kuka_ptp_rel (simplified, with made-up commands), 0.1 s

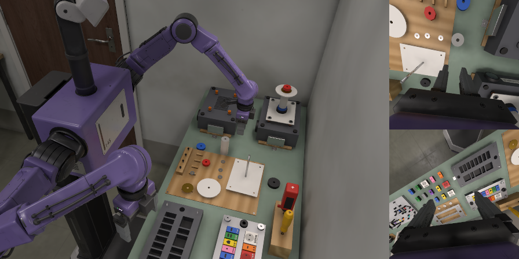R joints 159 79 48 123 64 134 -170, 369 -330 374, 0 0 -100, 29 96 0, 94. L joints 137 14 -2 94 -1 -50 11, 532 336 162, 0 1 -100, 1 100 1, 29. Torso joints 781. Base. Camera 628 -732 1092, -21 72 -66, 96 29 1

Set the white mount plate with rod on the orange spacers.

L: PTP_REL {A1 -1.20, A2 -2.30, A3 1.63, A4 -2.49, A5 1.51, A6 -1.87, A7 2.23}
